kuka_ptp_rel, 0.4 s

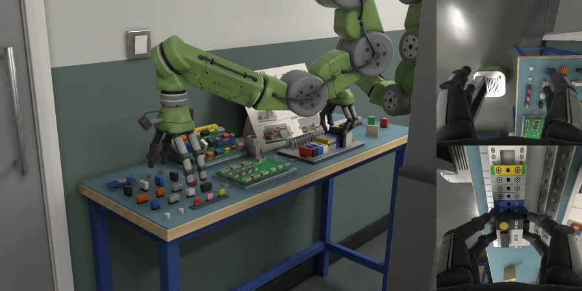R joints 21 -11 20 104 122 145 102, 390 -311 79, 3 -1 -100, 100 0 3, 61, tips 18 -39 146, 18 38 146, -18 29 146, -18 -28 144. L joints 58 -23 71 66 119 150 -122, 276 520 163, 1 0 -100, 100 -4 1, 126, tips 18 74 147, 18 -74 147, -18 -74 147, -18 74 147. Torso joints 832. Base. Camera -567 1185 545, 69 -66 -29, -69 -72 -1

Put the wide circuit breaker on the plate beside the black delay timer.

R: PTP_REL {A1 -0.06, A2 -1.60, A3 3.80, A4 0.53, A5 -4.56, A6 5.67, A7 -4.44}
R: GRIP(61.7)
R: SET_middle({middle_x 0.0, middle_y 1.5, middle_z -0.3})
L: PTP_REL {A1 0.58, A2 0.11, A3 -0.20, A4 -0.02, A5 0.38, A6 -0.22, A7 -0.32}
